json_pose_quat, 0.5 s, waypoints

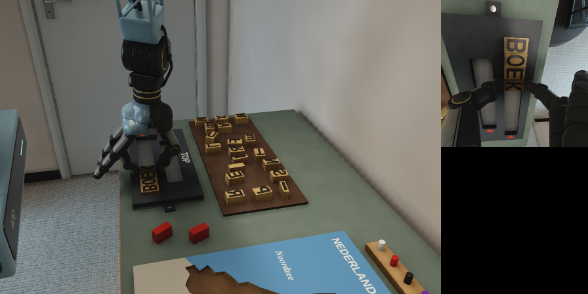R 410 273 36, -8 5 -100, -99 14 8, 36, tips 0 -32 175, 30 114 166, 0 28 178, -30 106 171. Camera 285 -516 536, 32 81 -50, 93 -37 1
{"arm": {"position": [0.410, 0.273, 0.036], "rotation": [0.013, 0.654, -0.755, -0.043], "gripper": 0.036, "thumb": [0.000, -0.032, 0.175], "index": [0.030, 0.114, 0.166], "middle": [0.000, 0.028, 0.178], "ring": [-0.030, 0.106, 0.171]}}

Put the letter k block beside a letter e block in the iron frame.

{"arm": {"position": [0.408, 0.272, 0.033], "rotation": [-0.011, 0.655, -0.756, -0.010], "gripper": 0.022, "thumb": [0.000, -0.029, 0.175], "middle": [0.000, 0.022, 0.176]}}
